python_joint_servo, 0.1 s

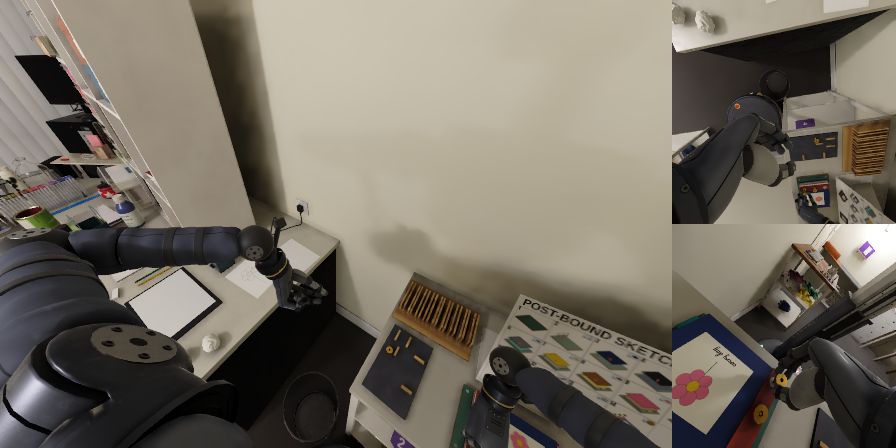R joints 48 37 -86 84 86 -91 -135, 356 -217 73, 0 0 -100, -100 -2 0, 13, tips 14 32 124, 24 60 125, 6 61 125, -10 43 56, -22 42 51. L joints 30 83 -48 132 83 -59 156, 388 235 305, 33 -81 -49, 19 -45 87, 17, tips 15 -31 125, 24 -62 126, 6 -63 125, -10 -40 66, -21 -39 60. Torso joints 867. Base. Camera 125 42 809, 67 37 -64, 48 -88 0
right.servo_j([0.845, 0.654, -1.509, 1.461, 1.496, -1.583, -2.355])
right.gripper.move(0.013)
right.move_thumb(0.014, 0.032, 0.124)
right.move_index(0.024, 0.060, 0.125)
right.move_middle(0.006, 0.061, 0.125)
right.move_ring(-0.010, 0.043, 0.056)
right.move_little(-0.022, 0.042, 0.051)
left.servo_j([0.515, 1.451, -0.834, 2.298, 1.444, -1.021, 2.730])
left.gripper.move(0.017)
left.move_thumb(0.015, -0.031, 0.125)
left.move_index(0.024, -0.062, 0.126)
left.move_middle(0.006, -0.063, 0.125)
left.move_ring(-0.010, -0.040, 0.066)
left.move_little(-0.021, -0.039, 0.060)
torso.move(0.867)
base.move(0.000, 0.000, 0.000)

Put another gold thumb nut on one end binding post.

right.servo_j([0.837, 0.651, -1.513, 1.452, 1.482, -1.569, -2.358])
right.gripper.move(0.000)
right.move_thumb(0.014, 0.044, 0.121)
right.move_index(0.023, 0.055, 0.123)
right.move_middle(0.006, 0.055, 0.123)
left.gripper.move(0.016)
left.move_thumb(0.016, -0.032, 0.124)
